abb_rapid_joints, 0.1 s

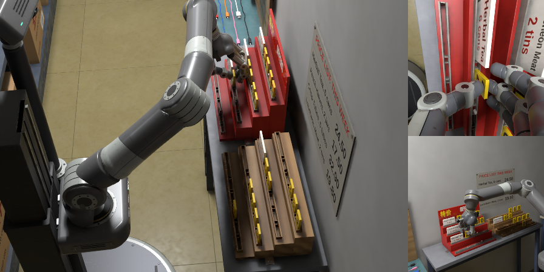R joints 2 49 84 88 -100 103 54, 528 410 107, 33 -2 -94, 94 -4 33, 1, tips 0 0 170, 30 31 178, 0 24 181, -30 31 178. Torso joints 551. Camera 291 -1091 1448, 7 68 -73, 99 -12 -2
MoveAbsJ [2.1,49.0,83.6,88.3,-99.8,102.6,54.2], vmax, fine, tool0;
g_MoveTo 0.9;
Set_thumb [0.0,-0.1,170.3];
Set_index [30.3,30.7,178.0];
Set_middle [0.0,24.1,180.7];
Set_ring [-30.3,30.7,178.0];
Set_torso [551.3];

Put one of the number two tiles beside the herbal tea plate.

MoveAbsJ [2.2,49.2,83.6,88.7,-99.8,102.2,54.6], vmax, fine, tool0;
g_MoveTo 0.2;
Set_thumb [0.0,0.9,170.0];
Set_index [30.3,30.9,178.0];
Set_middle [0.0,21.1,179.4];
Set_ring [-30.3,30.9,178.0];
